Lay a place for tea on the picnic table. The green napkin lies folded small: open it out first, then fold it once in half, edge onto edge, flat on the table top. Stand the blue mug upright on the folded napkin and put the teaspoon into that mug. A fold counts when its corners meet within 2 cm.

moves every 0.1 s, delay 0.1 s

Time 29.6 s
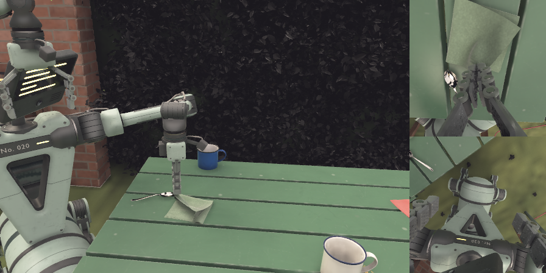C522 R405556424500600500422500438116e328517395 L483620453500600500506500400002e482582535

L511487536500530500500
L511493537501533500500
L512499538501534500500
L512506539501533500500
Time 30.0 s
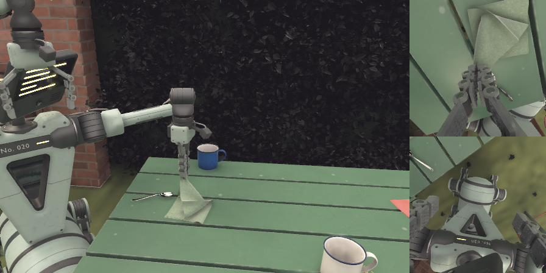C522 R405556424500600500422500438116e328517395 L488617470500600499459499409002e477588548

L511512537501531500500
L510517532501529500500
L509520526501525500500
L507521521500521499500e485514516
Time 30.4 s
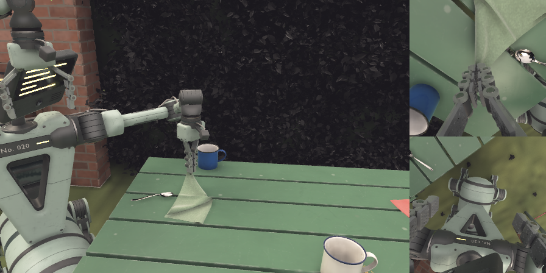C522 R405556424500600500422500438116e328517395 L492624484499600500425499434002e469594559

L505521515500516499500e487513513
L503519511500511500500
L502517508500509500500
L502516507500509500500
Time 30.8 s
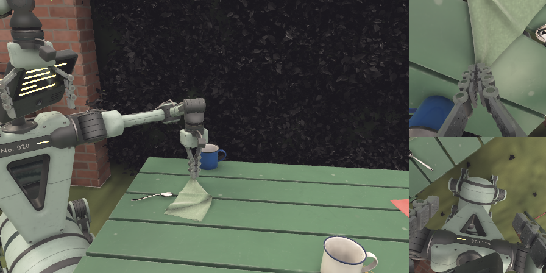C522 R405556424500600500422500438116e328517395 L494632489500600500413500450002e464599564

L501510505
hold
L500500500
hold
L500500500500500500526
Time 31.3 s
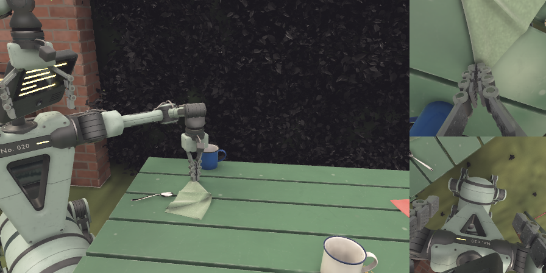C522 R405556424500600500422500438116e328517395 L494635491500600500411500454002e463599566

L500500500
hold
hold
hold
hold
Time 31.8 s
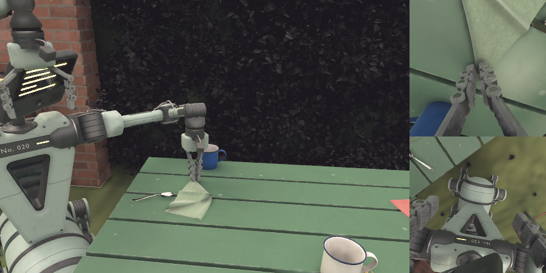C522 R405556424500600500422500438116e328517395 L494635491500600500411500454018e463599566

hold
hold
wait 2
L499484497
L498471493500497500500
